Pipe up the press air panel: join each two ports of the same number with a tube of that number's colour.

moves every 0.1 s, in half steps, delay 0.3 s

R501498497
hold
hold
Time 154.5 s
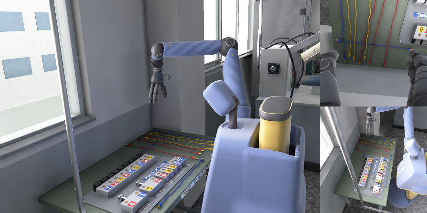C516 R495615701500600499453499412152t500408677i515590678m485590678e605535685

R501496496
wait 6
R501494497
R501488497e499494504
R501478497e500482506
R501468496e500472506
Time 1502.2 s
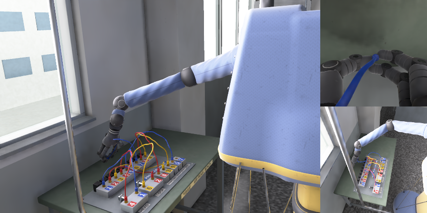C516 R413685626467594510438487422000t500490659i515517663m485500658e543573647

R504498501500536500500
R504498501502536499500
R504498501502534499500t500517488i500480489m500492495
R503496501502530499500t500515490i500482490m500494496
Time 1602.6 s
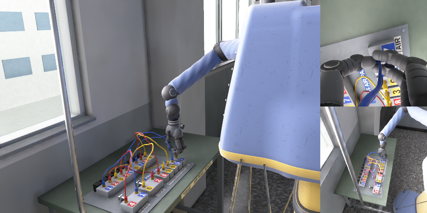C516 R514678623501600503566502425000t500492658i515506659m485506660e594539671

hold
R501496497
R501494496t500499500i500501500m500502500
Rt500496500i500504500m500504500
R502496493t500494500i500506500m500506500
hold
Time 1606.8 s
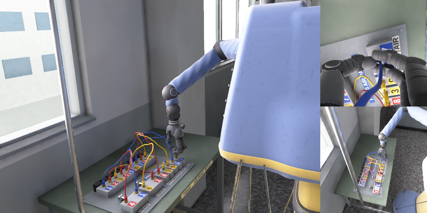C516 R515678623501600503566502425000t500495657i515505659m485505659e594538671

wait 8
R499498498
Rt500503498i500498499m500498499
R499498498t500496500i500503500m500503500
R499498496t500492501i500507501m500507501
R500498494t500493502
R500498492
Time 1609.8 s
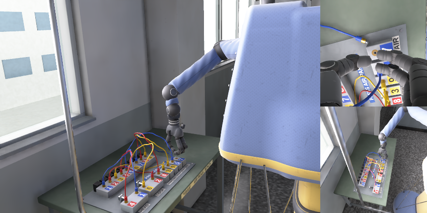C516 R515678623500600503566502425008t500484659i515515660m485514660e594538671

hold
hold
R501498502492492502500t500496500i500504500m500504500
R499500509487482504500t500494500i500506500m500506500
R500502515481474506500
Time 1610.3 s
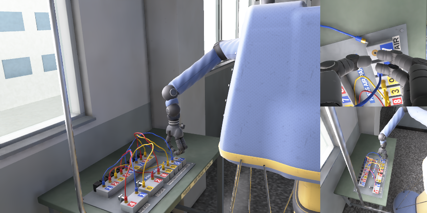C516 R514678623501600503566502425008t500484659i515515660m485514660e594538671

R500502515477470507500t500497500
R498502515477470507500
R499502517476470505500
R497502518476468503500
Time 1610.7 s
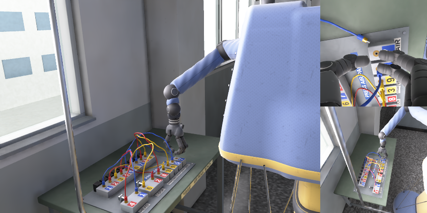C516 R514679625498600491577496437018t500479659i515520660m485520660e603539672

R499502517478470503500e489498499
R498506515479470500500
R498510513479472500500
R499516509480472498500
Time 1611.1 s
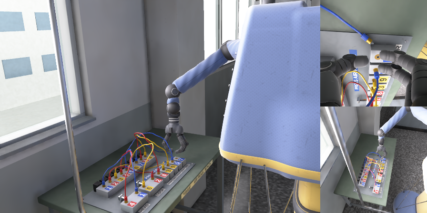C516 R514680628500596473590488458019t500478659i515520660m485520660e604538672

R499518511484474497500
R499518509484474495500
R500518508484474495500
R498516507486478496500
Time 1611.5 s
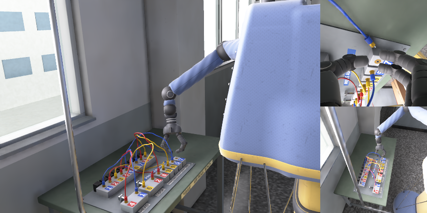C516 R514683631509591459597483482019t500478659i515520660m485520660e595540671

R498510507490482495500
R501504502495490497500
hold
hold
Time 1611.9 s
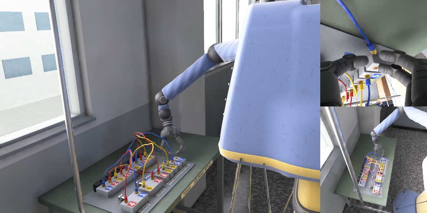C516 R513688633520585451598478502019t500478659i515520660m485520660e582543668

hold
R499508498502498499500
R499520496
R499520496499498498500
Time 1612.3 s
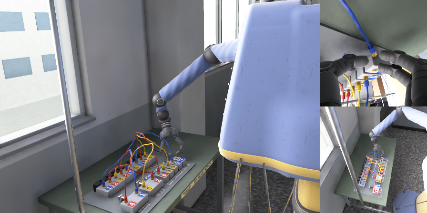C516 R513688634522584450597477505019t500478659i515520660m485520660e581543668

R499514498
R501506497
hold
hold
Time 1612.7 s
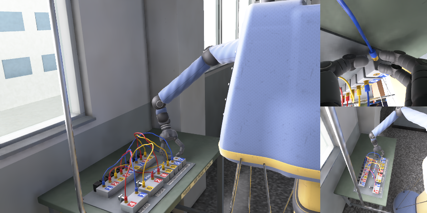C516 R513692634523584450597476506019t500478659i515520660m485520660e577546667

Rt500499500
hold
R501500496
hold
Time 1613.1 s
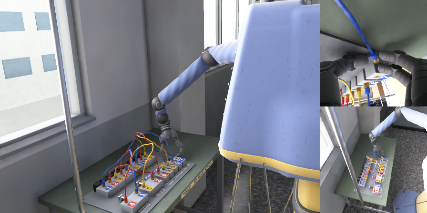C516 R513693634523584450597477506019t500478658i515520660m485520660e577546667

R503502495t500499501
hold
hold
R505498494
R504496492
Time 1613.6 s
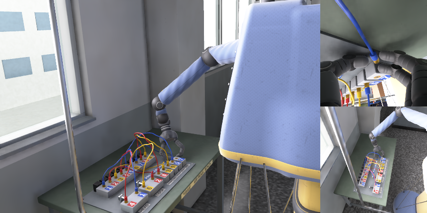C516 R513693633523584451597477506019t500479658i515520660m485520660e578546667

R502500493t500499501
R501502496t500499501
hold
Rt500498502
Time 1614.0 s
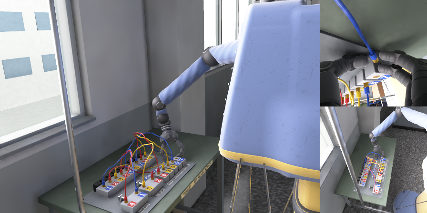C516 R513693633523584451597477506019t500479658i515520660m485520660e578546667

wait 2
Rt500504501i500495500m500495500
hold
Rt500504500i500495500m500495500
Rt500504500i500495500m500499500
Ri500495500
Rt500503500i500495500m500501500
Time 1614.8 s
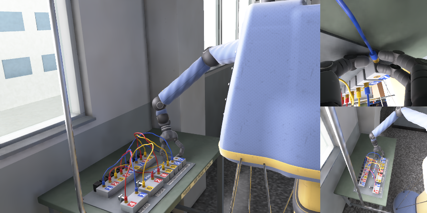C516 R513693633523584451597477506013t500482659i515517660m485517660e578546667

Rt500499500i500499500m500499500
Rt500507495i500493496m500493496
Rt500515489i500487492m500486492
Rt500520486i500482489m500482490
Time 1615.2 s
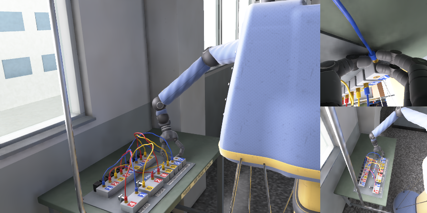C516 R514693633523584451597477506008t500485659i515513660m485517660e578546667

Rm500485492
Rt500519487i500480489m500486494
R498498494t500519487
hold
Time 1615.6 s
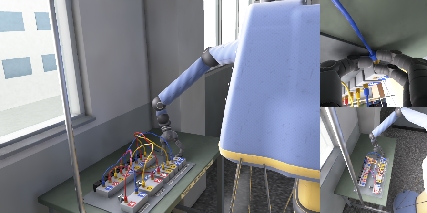C516 R514694633523584451597477506002t500487657i515513659m485511657e578546667

hold
R499492496503500501500t500516488i500482490m500488495
R500482500507500502500t500514491i500484492m500491497
R500472500514500506500t500512491i500486492m500493497
R501466496520502511500t500511492i500487493m500497499e540468513
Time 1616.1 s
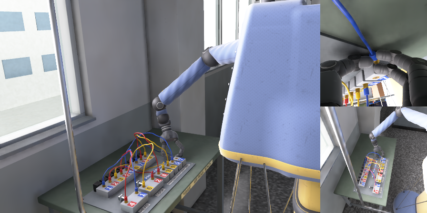C516 R514693633523584451597477506002t500488658i515513660m485511658e578546667

R503464495525502513500t500508494i500489494m500504502
R503466495527502513500t500508495m500505503
R500474492525502513500t500507495m500505503
R498484488524504511500i500488493
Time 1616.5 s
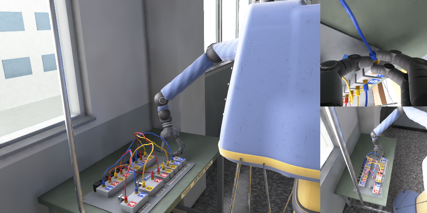C516 R514687634517592463599483503000t500488658i515513660m485505656e587539670

R500490487524506511500
R502494487526506511500
R502494485526506511500
R502494485526504511500
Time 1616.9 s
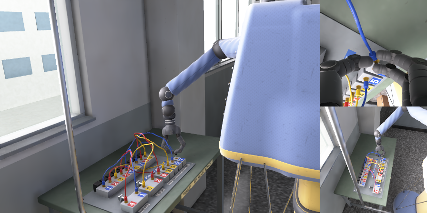C516 R514684633507598482600492497001t500488658i515513660m485509658e595536671

R502494485526504511500
R502494485526506511500
R502494487526506509500i500487493m500500501e479502498
R500494487526506509500e470502497
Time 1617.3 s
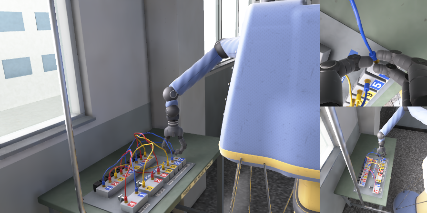C516 R513683631498600501600502493001t500488658i515513660m485509658e596536671

R500494487528504508500t500508494i500487492
R502492487528504508500
R502496487523504507500m500501501e468526491
R501496489521504506500t500510494i500488495m500495497e481538491
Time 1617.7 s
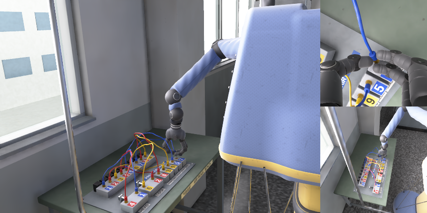C516 R513682629491597521599511490001t500488658i515513660m485509658e589537671

Re489530493
R501498496504502501500
hold
Rt500508495i500488495m500499500
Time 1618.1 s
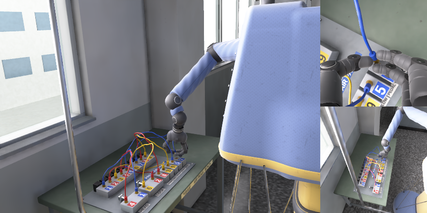C516 R513681627487593535598517490000t500488658i515513660m485506657e584542669

Rt500507496i500490496m500501502
hold
R501496497i500489496
hold
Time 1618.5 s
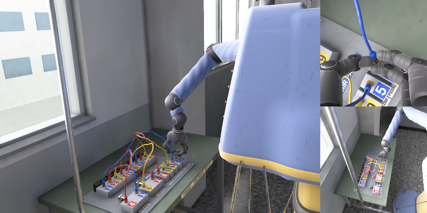C516 R513682627487593535598517489000t500488658i515513661m485504656e583542669

hold
R501498491502500499500
R502500485504500501500
R501502483505500503500
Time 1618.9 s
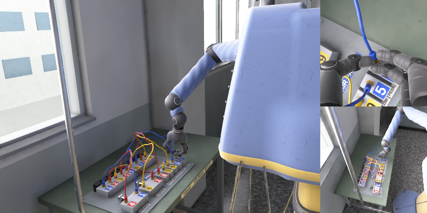C516 R513681627487593535598517489000t500488659i515513661m485505657e583542669

R502502485504500501500
R503504489504500501500
R501504496
R501502497
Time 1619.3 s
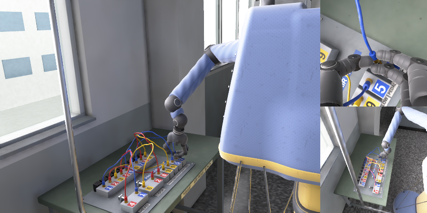C516 R513682625487592538598518490000t500488659i515513661m485505657e579544668

R501502496
hold
Rt500509495i500489495m500499500
Rt500510494i500488494
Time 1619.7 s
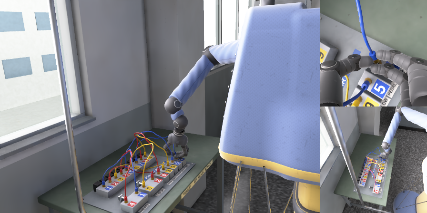C516 R513683625486591539598519490000t500488659i515513661m485505657e578545667

Rt500511493i500487494m500498499
hold
Rm500498499
Rt500511493
R502498493
hold
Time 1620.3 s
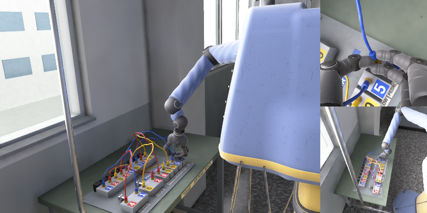C516 R513684625486591539598519490000t500488659i515513661m485504656e578545667

R503498491
R503496491
R503496491
R505496488
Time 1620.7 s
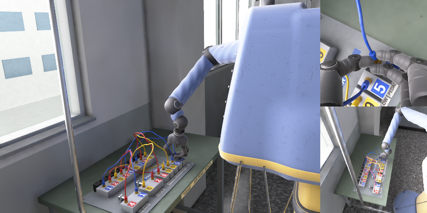C516 R513684624486591539598519490000t500488659i515513661m485503656e577545667

hold
hold
hold
hold
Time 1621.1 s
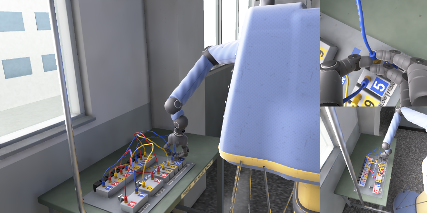C516 R514683623486591539598519490000t500488659i515513662m485503656e577545667

hold
hold
hold
R503498491
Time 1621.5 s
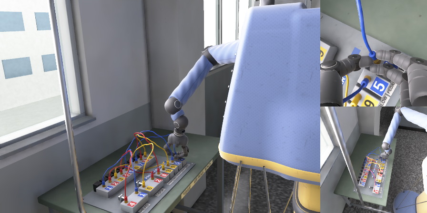C516 R514683623486591539598519490000t500488659i515513662m485503656e577545667

R505498490
R505498488
R504498486
R504498486
R504498486
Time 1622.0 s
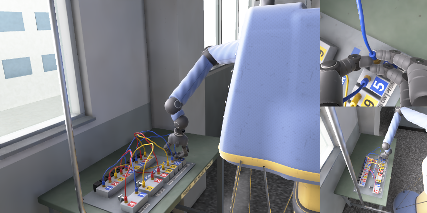C516 R514683623486591539598519490000t500487660i515513662m485503656e577545667

R504498486
hold
Rt500513492i500485493m500499500
hold
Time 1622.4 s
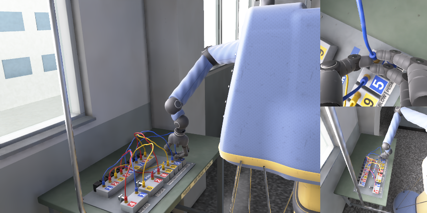C516 R514682622486591539598519490000t500487660i515513662m485503656e576545667

hold
hold
R502498493499500498500
R501498491499500496500
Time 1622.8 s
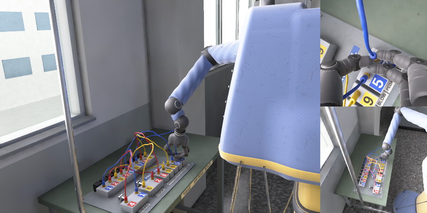C516 R514682622486591539598519490000t500487660i515514663m485503656e576545667

R501498491499500496500
R503498489498500494500
R503498489494500494500
R501498491489500493500
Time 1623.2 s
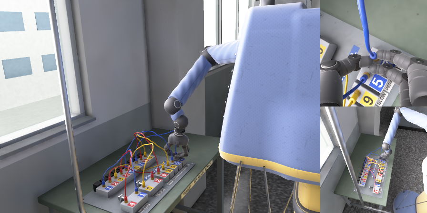C516 R514682622488591539598517490000t500487660i515514663m485502656e575545666

R501496496489502493500
R501496496489502493500
R501498496492500496500
R501498496
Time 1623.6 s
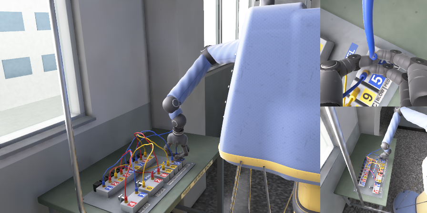C516 R515682621493594534599512489000t500487660i515514663m485502656e575544667

hold
hold
Rt500519486i500478487m500494496
R501500496t500526480i500473483m500488493
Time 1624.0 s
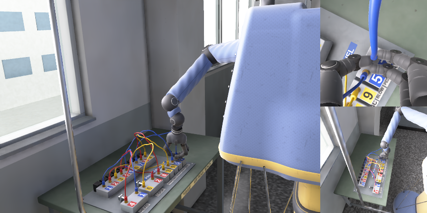C516 R515682620494595531599509489000t500487660i515514663m485502656e577543667

Rt500526479i500472482m500489493
R501502496t500527479
R501504496i500471481m500491493
R501506496
hold
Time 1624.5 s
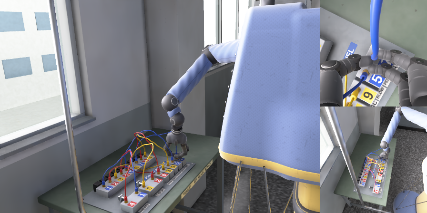C516 R515682621494595531599509488000t500488660i515515663m485499655e577543667

R501506496
R501508496
R503508497
R503508495
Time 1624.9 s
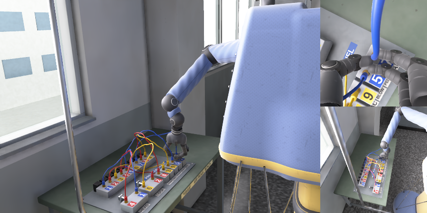C516 R514683621494595531599509489000t500488660i515515663m485499655e577544667

R501508496
hold
hold
hold
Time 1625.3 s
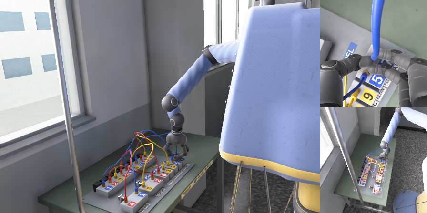C516 R514683621494595531599509489000t500488660i515515663m485499655e577544667

R503510495
Rt500527478i500469481m500490493
R501512496
hold
R501510497t500527478i500469480m500490492
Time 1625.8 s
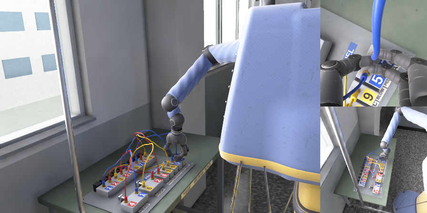C516 R514683621494595531599509489000t500488660i515515663m485499655e577544667

hold
hold
hold
hold
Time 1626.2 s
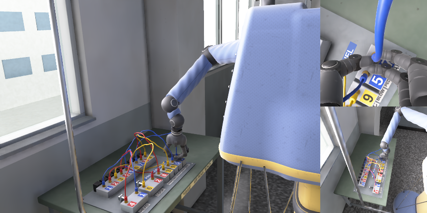C516 R514684621495595531599509489000t500489660i515516664m485499655e577545667

hold
R501508497
R501510497
R501512497e504502501
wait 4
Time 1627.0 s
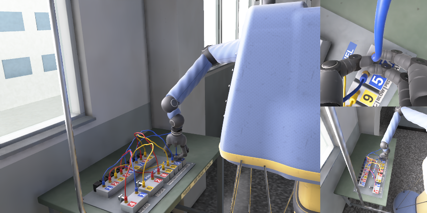C516 R514684621495595531599509489000t500489659i515516663m485499655e576544667

R501506497
R501502497
R501498497
R501494497
hold
Rt500525481i500470482m500491494
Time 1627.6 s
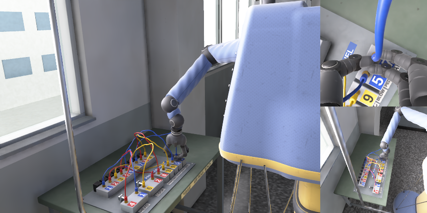C516 R514684621495595531599509489000t500489659i515516664m485499655e576544667

Rt500527478i500468480m500489492
hold
Rt500527477i500467479
R501494497
hold
R501492497
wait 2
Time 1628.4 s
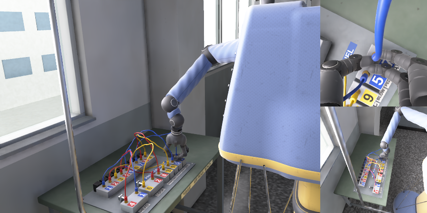C516 R514684621495595530599509488000t500489660i515516664m485499656e577544667

R501496497t500524480i500471482m500491493
R501498497t500511490i500483489m500503499
Rt500495498i500499494m500516503
R501498497t500488500i500505496m500521504
Rt500488500i500506496
R499494496t500490500i500506499
R500484494i500502500
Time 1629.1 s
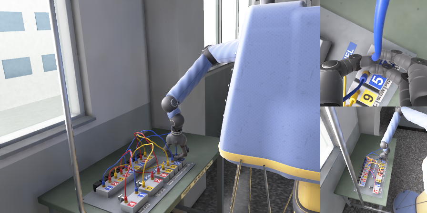C516 R514684621495595530599509488002t500487659i515516661m485507657e577544667

R503472491500502500500t500497499
R510466484500510500500t500499499i500499501
R519464475500516500500
R532464469500520500500t500501500
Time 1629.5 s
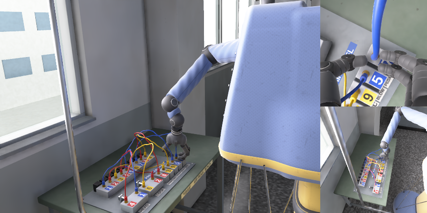C516 R514682620494595530599510488023t500475659i515522659m485520660e577543667

R541466469501520497500t500502500e489484499
R539472471501516497500t500503501e478472496
R530478476502514499500e476464497
R519486486e487478498
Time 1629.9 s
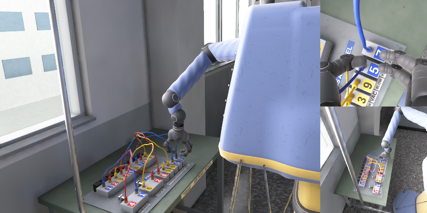C516 R520675615498595530596510476023t500475658i515521660m485521660e575539667

R505494494499502498500e500490500
R503500497
hold
hold
